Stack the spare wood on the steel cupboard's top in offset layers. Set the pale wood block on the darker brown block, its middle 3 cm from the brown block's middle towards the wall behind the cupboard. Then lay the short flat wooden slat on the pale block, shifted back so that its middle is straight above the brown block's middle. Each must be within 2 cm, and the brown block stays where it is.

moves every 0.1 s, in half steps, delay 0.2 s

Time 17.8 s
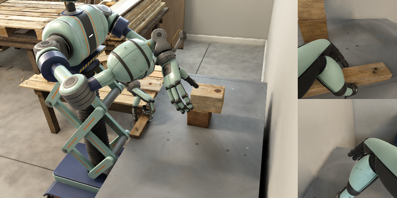C535 R526635439561577484469505405096t515487623i521606624m504606625r487607622e430621441 L480692485486580442405506531027t515483624i515425625m506457574r490460566e495666595

Lt500499500i500501500
Lt500491498i501509498m500500498r500500499
Lt501482496i502518496m500500497r500500497
Lt502478495i503522494m500500497
Lm500500497r500500497
Lt502477495i503522494m500500497r500500497
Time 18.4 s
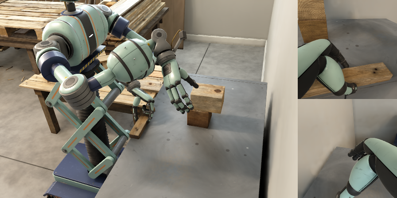C535 R526635439561577484469505405096t515487623i521606624m504606625r487607622e430621441 L480692485486580442405506531023t515480624i515428625m506457572r490460564e495666595

Lm500500497
Lm500500497r500500497
hold
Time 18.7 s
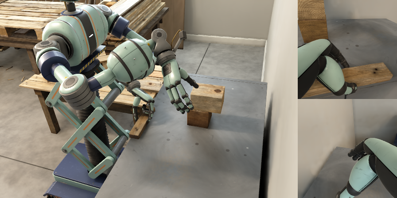C535 R526635439561577484469505405096t515487623i521606624m504606625r487607622e430621441 L480692485486580442405506531022t515480624i516428625m506457570r490460561e495666595

L497492500m500500497r500499497
L499474502
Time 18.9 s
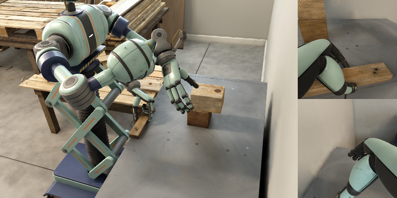C535 R526635439561577484469505405096t515487623i521606624m504606625r487607622e430621441 L480692485486580442405506531022t515480624i516428625m506457567r491460559e495666595

L504450501
L514428502m500499498r499499499e522458496
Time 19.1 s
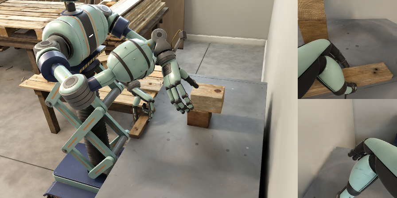C535 R526635439561577484469505405096t515487623i521606624m504606625r487607622e430621441 L480691485486580442405506531022t515480624i516428625m506457566r490459558e495666595

L527412499e528446498
L543408500e529444504
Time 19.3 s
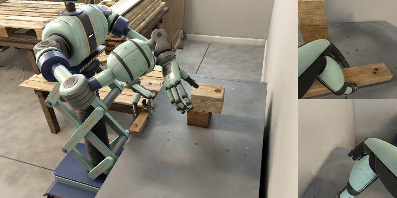C535 R526635439561577484469505405096t515487623i521606624m504606625r487607622e430621441 L481685485486580442405506531022t515480624i516428625m506457565r490459557e496664594

L552410500t503477494i502522494m500499499r500499499e526446509
L565416501e525448514
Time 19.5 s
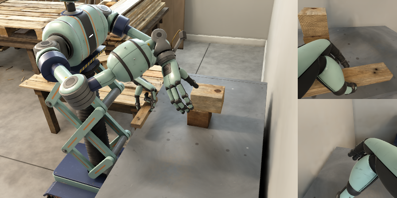C535 R526635439561577484469505405096t515487623i521606624m504606625r487607622e430621441 L484676485486580442405506531023t515480624i516428625m506456563r490458556e499658593

L572422499e523452517
L579432500e520458517
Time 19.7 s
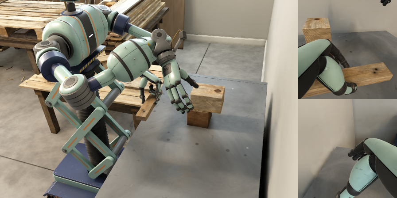C535 R526635439561577484469505405096t515487623i521606624m504606625r487607622e430621441 L491667485486580442405506531023t515480624i516428625m506455563r490458556e502653594

L582436500e517458514
L587444501
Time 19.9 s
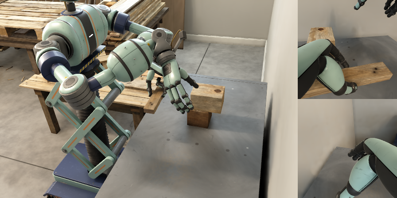C535 R526635439561577484469505405096t515487623i521606624m504606625r487607622e430621441 L499659484486580442405506531023t516480624i515428625m506455563r490457555e504647595

L591448499
L594458499
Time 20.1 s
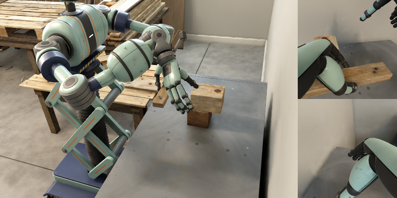C535 R526635438561577484469505405096t515487623i521606624m504606625r487607622e430622441 L508653484486580442405505531023t516480624i515428625m506455563r490457555e506642597

L594466499
L589480501e501482496
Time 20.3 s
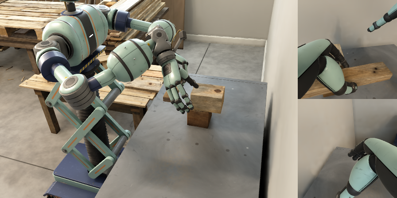C535 R526635439561577484469505405096t515487623i521606624m504606625r487607622e430621441 L518648484486580442405505531023t516480624i515428625m506455563r490457555e507638598

L579492500e499486492
L552510500
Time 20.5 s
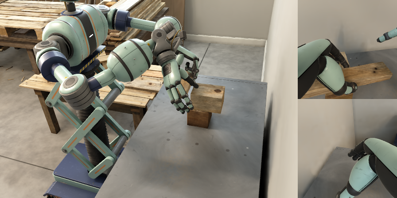C535 R526635439561577484469505405096t515487623i521606624m504606625r487607622e430621441 L529645484486580442405505531023t516480624i515428625m506455563r490457555e508636598

L528520501
L509514502
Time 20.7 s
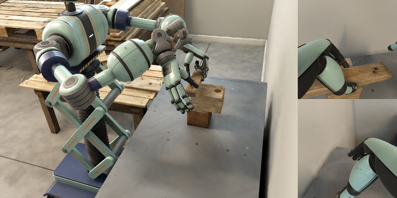C535 R526635439561577484469505405096t515487623i521606624m504606625r487607622e430621441 L537645484486580442405505531023t516480624i515428625m506455563r490457555e508634598

hold
hold
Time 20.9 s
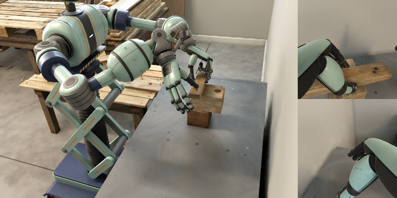C535 R526635439561577484469505405096t515487623i521606624m504606625r487607622e430622441 L540647484486580442405505531023t516480624i515428625m506455563r490457555e508635598

hold
L497500500
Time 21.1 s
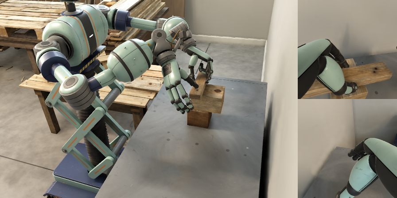C535 R526635439561577484469505405096t515487623i521606624m504606625r487607622e430622441 L540647484486580442405506531023t516480624i515428625m506455563r490457555e508635599

L497510500
L499520502500502500500
L500522503
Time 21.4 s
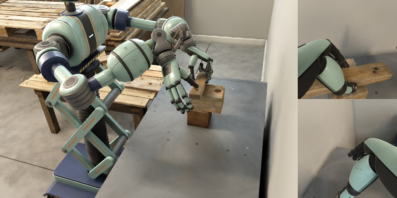C535 R526635439561577484469505405096t515487623i521606624m504606625r487607622e430622441 L540647484486580442405506531023t516480624i515428625m506455563r490457555e508635598

L500516503
hold
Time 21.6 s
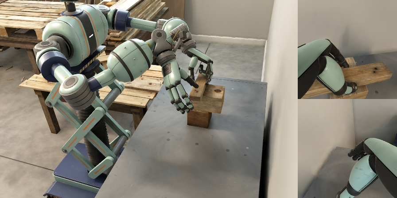C535 R526635439561577484469505405096t515487623i521606624m504606625r487607622e430622441 L540650484486580442405506531023t516480624i515428625m506455563r490457555e508636599

R496498502
hold
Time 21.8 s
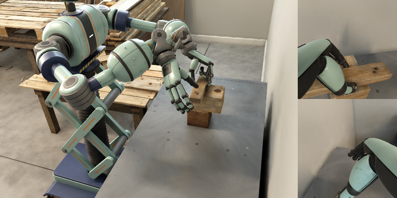C535 R526635439561577484469505405096t515487623i521606624m504606625r487607622e430622441 L540652484485580442405506532023t516480624i515428625m506455563r490457555e508638599

hold
L496498502
Lt501483496i502517496
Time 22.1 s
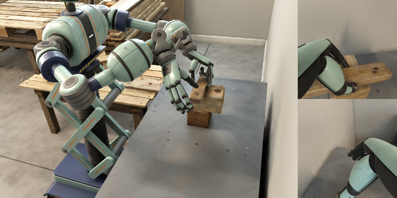C535 R526635439561577484469505405096t515487623i521606624m504606625r487607622e430622441 L540652484485580442405506532023t516480624i515428625m506455563r490457555e508638599

Lt500494499i500506499
L496496502t500501500i500499500
L496494502
L496492502
L496482505t500501500i500499500
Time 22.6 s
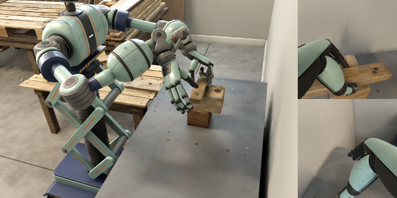C535 R526635439561577484469505405096t515487623i521606624m504606625r487607622e430622441 L540652484485580442405506532026t515482624i515426625m506455563r490457555e508638599

L496468507t500503500i500497500
L498448511t500507500i500493500m500501503r500501503
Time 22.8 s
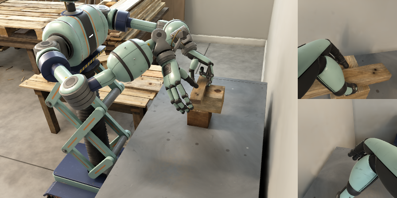C535 R526635439561577484469505405096t515487623i521606624m504606625r487607622e430622441 L540651484485580442405506532026t515482624i515426625m506455563r490457555e508638599

L498432514t500509500i500491500m500501506r500502506
L498414517t500510500i500489500m500500506r500503507e502452494
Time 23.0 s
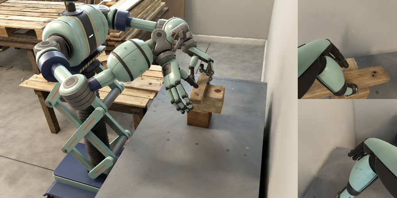C535 R526635439561577484469505405096t515487623i521606624m504606625r487607622e430622441 L540647484486580442405506532029t515483624i515424625m506455563r490457556e508636599

L499402523t500510500i500489500m500500506r500501506e504440493
L498402524m500500505r500500504
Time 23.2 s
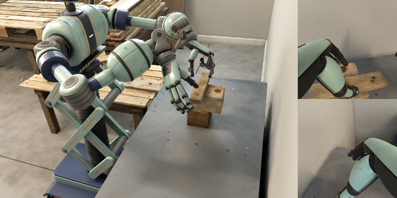C535 R526635439561577484469505405096t515487623i521606624m504606625r487607622e430622441 L541640486485580442405506532037t515489624i515418625m506456567r490459560e509633599

L498412524m500501504r500500503
L499434523
